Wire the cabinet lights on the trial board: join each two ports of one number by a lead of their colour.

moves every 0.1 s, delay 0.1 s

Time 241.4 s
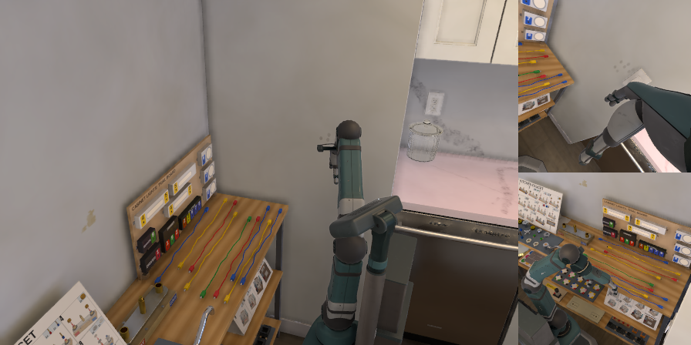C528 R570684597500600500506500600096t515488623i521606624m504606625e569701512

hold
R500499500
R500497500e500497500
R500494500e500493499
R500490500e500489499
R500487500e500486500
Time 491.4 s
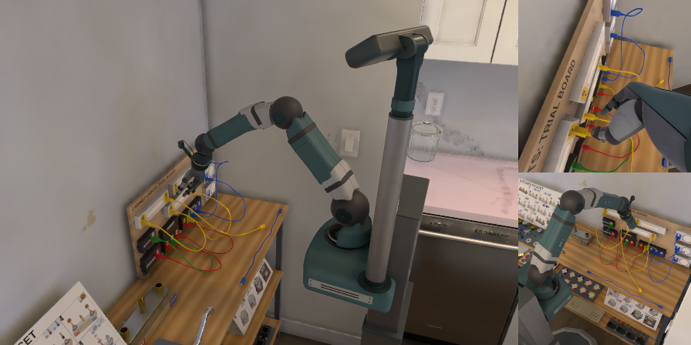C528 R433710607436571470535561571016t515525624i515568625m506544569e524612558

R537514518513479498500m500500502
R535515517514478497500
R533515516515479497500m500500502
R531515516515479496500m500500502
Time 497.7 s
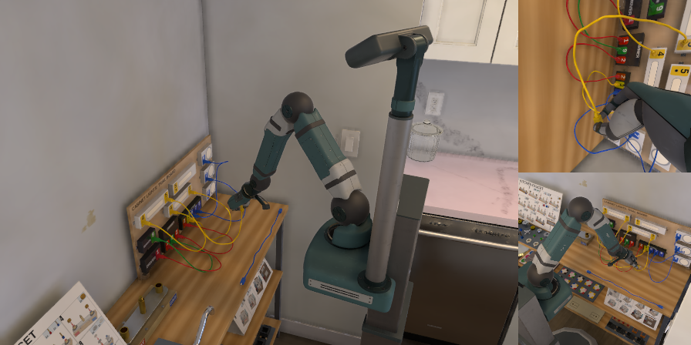C528 R483739628513571569405530487002t515534624i516557625m507545563e531612568

R470478484505477487500t503518494i503484494
R470477485506477488500
R469478485506477488500
R468478485505477488500
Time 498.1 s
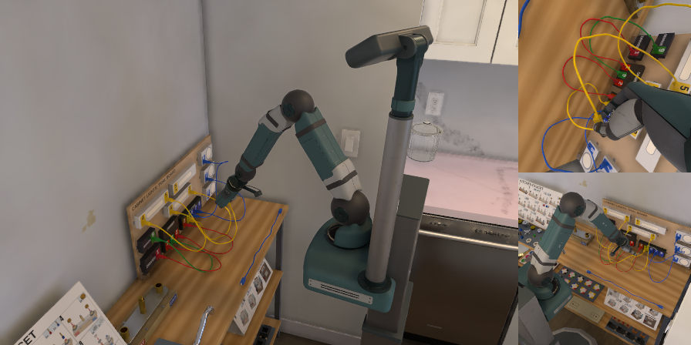C528 R470729622501564577423549460002t514535624i517557625m507545563e531609561

R466479485505477489500
R464478486506477490500
R461479488505478490500
R459481490505479491500
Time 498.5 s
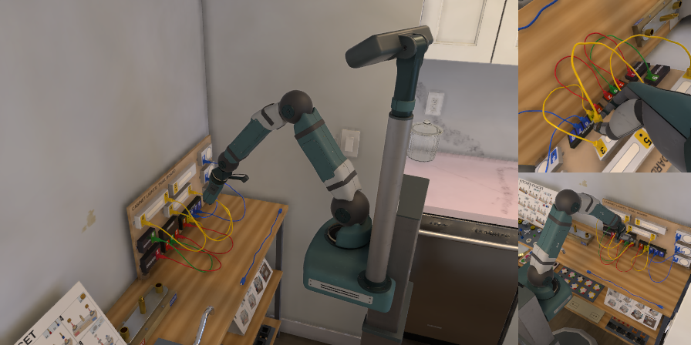C528 R452718615482558579454566441001t514535624i517557625m507545563e527609556

R460487494504483493500
R463491498503487495500
R471496501502493498500
R481500503
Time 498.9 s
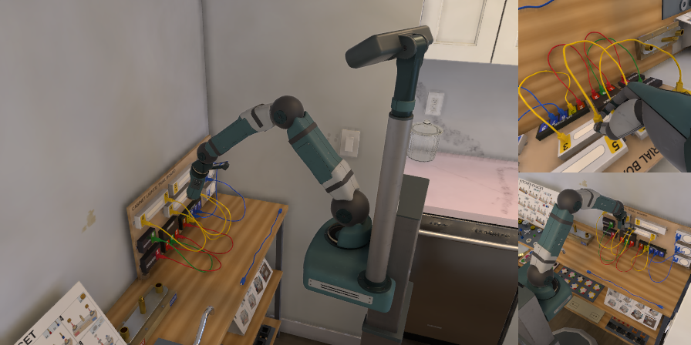C528 R437713614470557576474572436001t514535624i517557625m507545563e522613556

R491501502500500500500
Rt503512496i501489496
Rt503507498i500494498
R500500500
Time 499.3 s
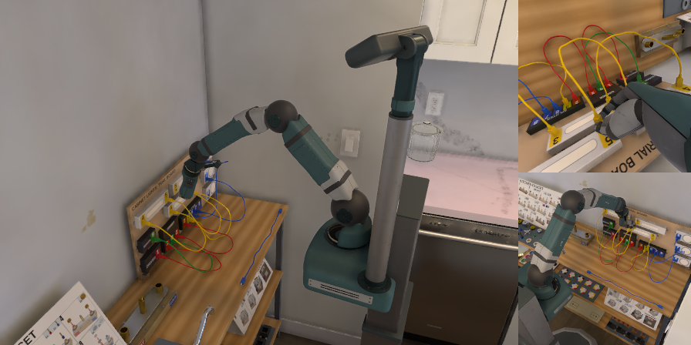C528 R432713615469557576476572435002t514535624i516557625m507545563e519615557

Ri501493498
hold
hold
hold
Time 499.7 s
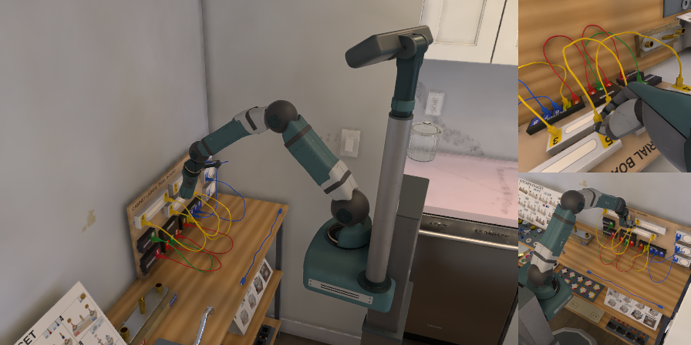C528 R432713615469557576476572435002t516534624i516558625m507545563e518615557

hold
hold
hold
R497499500499497495500
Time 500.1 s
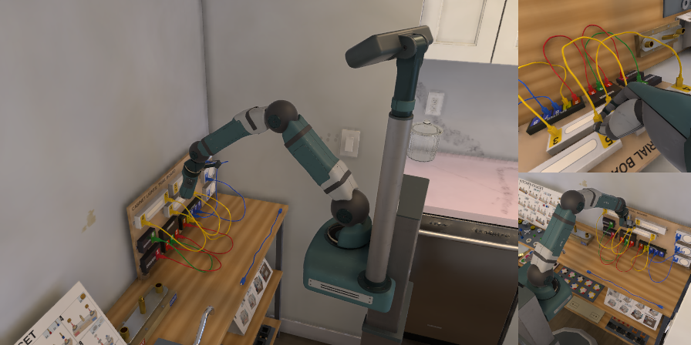C528 R432713615469557576476572435002t516534624i516558625m507545563e518615557

R495499501498495490500
R494499502497494489500
R494500502497494490500
R497500501498497494500
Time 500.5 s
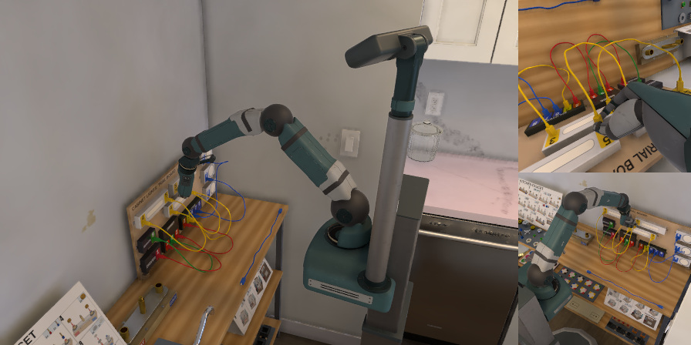C528 R429713615471565571492572431002t516534624i516558625m507545563e514620559

R499500500499499498500t500507498
hold
R500499500500500500500
hold
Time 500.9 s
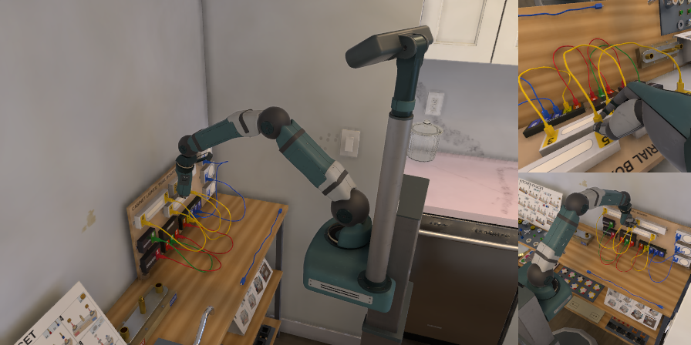C528 R429713615472566570494572430002t515534624i516558625m507545563e513621559

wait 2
R500500501
R499501502
R498501502
R498500501
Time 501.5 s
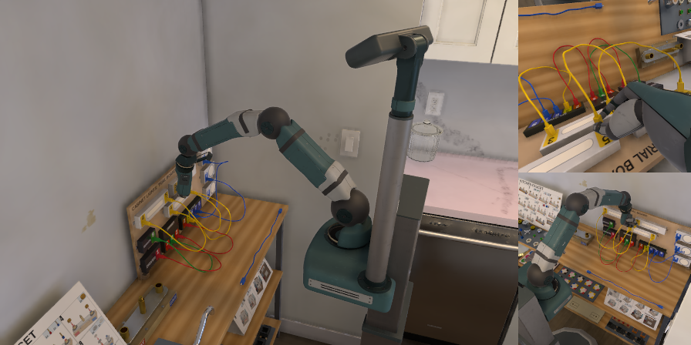C528 R429713616472566570494572430002t515534624i516558625m507545563e513622560

R498499501
R497500501
R496500501
R495499501
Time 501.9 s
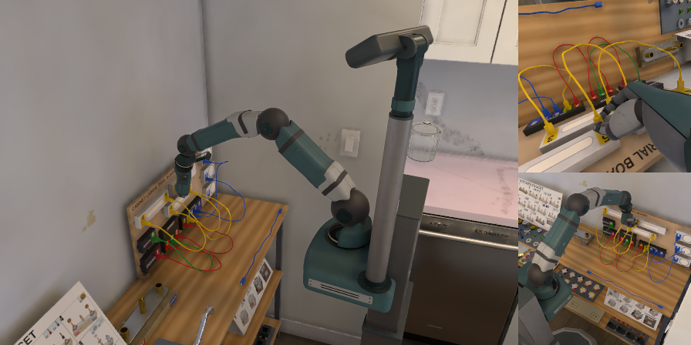C528 R428713616472566570494572430002t515534624i516558625m507545563e512623560

R496499502
R496499502t500509497i502490496
Rt499510497i502488496
Rt499512496i502487495
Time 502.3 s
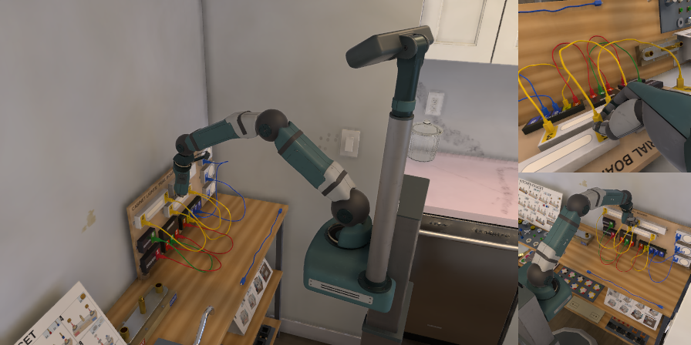C528 R426712617472566570494571430002t516535624i516558625m507545563e511624560

R498500501t500514495i502486494
Rt500516495i503484494
Rt500517494i503483493
hold
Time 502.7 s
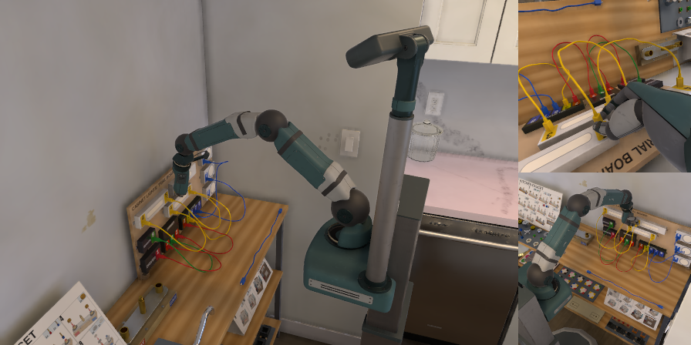C528 R426712617472566570494571430001t516535624i517557625m507545563e511624560

hold
hold
R498501500t500519493i502480491
R496502500t501526489i503474487
R494501501t501527488i503473486
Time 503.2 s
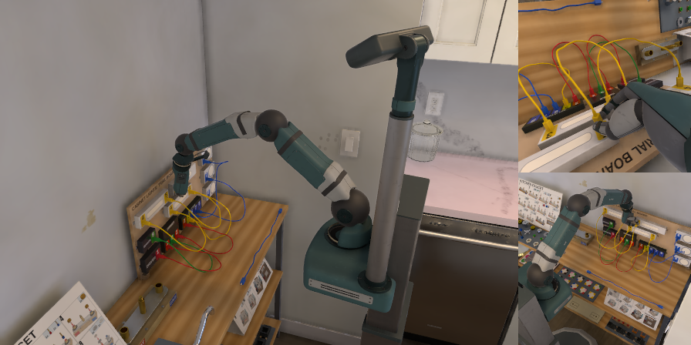C528 R426712617472566570494571430001t516535624i518557625m507545563e511624560

R492501503
R491501504
R490500504t500526489
R491500504
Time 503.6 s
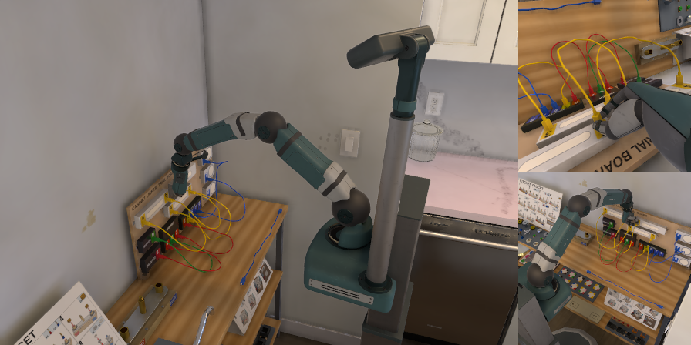C528 R425712617473566570494571430000t518536623i518558625m507545563e510626561

hold
R498501501
R500502500
R500502500t498525489i504472486
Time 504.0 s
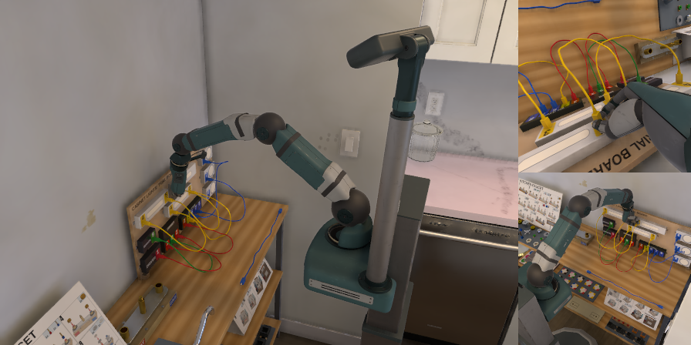C528 R424712617472566570494571430000t519537623i518558625m507545563e510626561

hold
hold
hold
hold
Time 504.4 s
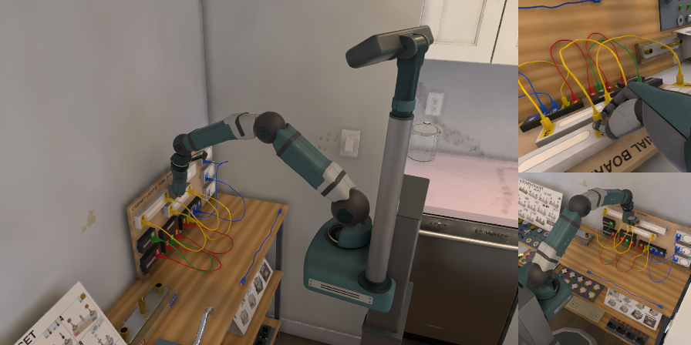C528 R424713617472566570494571430000t518536624i516558625m507545563e510626561

R499500501t499513495i503485494
R500500501t501500500i500499500
Rt500498500i500502500
R501499499t500496500i499504500
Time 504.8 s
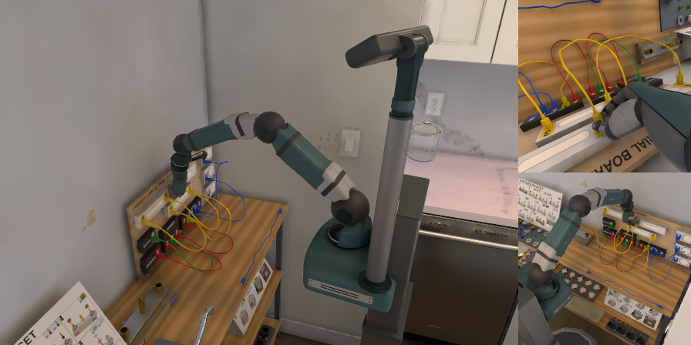C528 R424712617472566570494572430003t518534624i516559625m507545563e510626561

R504495495500499500500t499492500i499508500m500500502
R509491489t498492500i499508500m500498506
R519486486500501501500i500505500m500499504
R529484486500504502500t498498500m499499507
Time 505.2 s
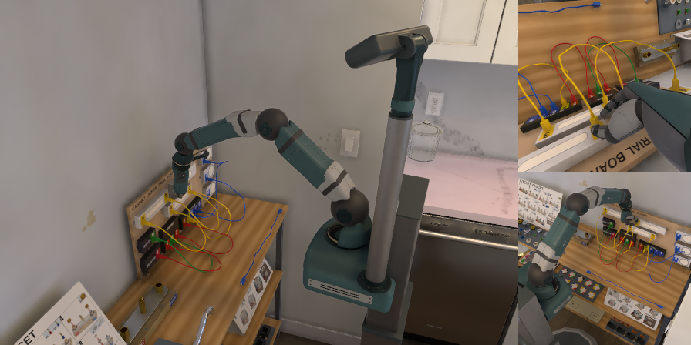C528 R427710614471566570494572430014t517527624i515567625m507544567e512623559

R540489495499510504500
R548497505499516506500m500500505
R549505513499519507500
R546511519499520508500m500500502
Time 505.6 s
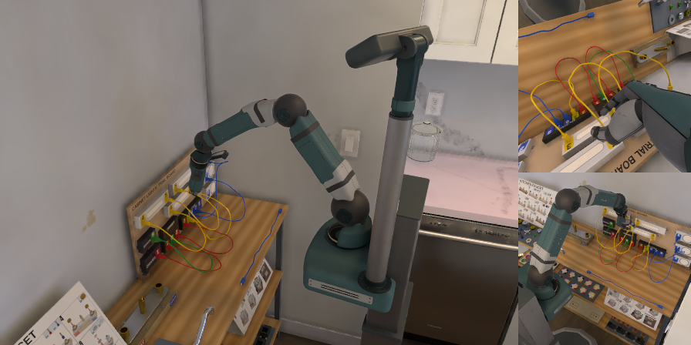C528 R445706613479564574477570433015t515526624i516568625m506543572e525610555

R542515522499521508500
R539517524498522508500
R537518526498522509500
R535520526499522510500
